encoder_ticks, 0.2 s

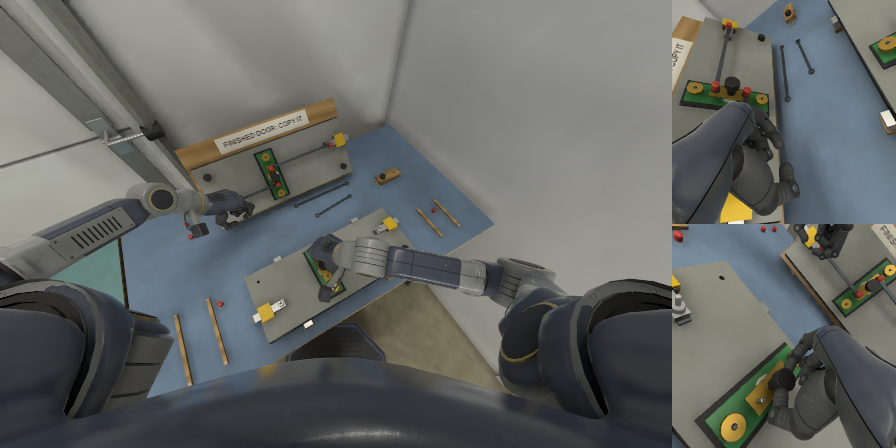R joints 42 41 -113 114 19 -62 33, 318 36 76, -2 1 -100, 63 77 -1, 11, tips 17 29 106, 18 64 108, 7 45 62, -10 43 56, -22 42 51. L joints 79 79 -113 98 96 -36 -34, 441 282 109, 0 0 -100, -71 71 0, 8, tips 17 -31 106, 18 -64 108, 6 -43 74, -10 -40 66, -22 -39 59. Torso joints 698. Base. Head 0 60. Camera 100 2 692, 50 0 -87, 0 -100 0
2530,2511,768,3340,2262,1343,2425,11,17,29,106,18,64,108,7,45,62,-10,43,56,-22,42,51,2944,2945,765,3162,3140,1634,1658,8,17,-31,106,18,-64,108,6,-43,74,-10,-40,66,-22,-39,59,698,0,0,2048,2049,2732

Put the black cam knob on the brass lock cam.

2528,2366,772,3347,2039,1173,2613,0,17,35,104,19,55,104,7,45,62,-10,43,56,-21,41,51,2944,2945,765,3161,3140,1634,1658,7,17,-31,106,18,-64,108,6,-43,74,-10,-40,66,-21,-39,59,698,0,0,2048,2049,2730
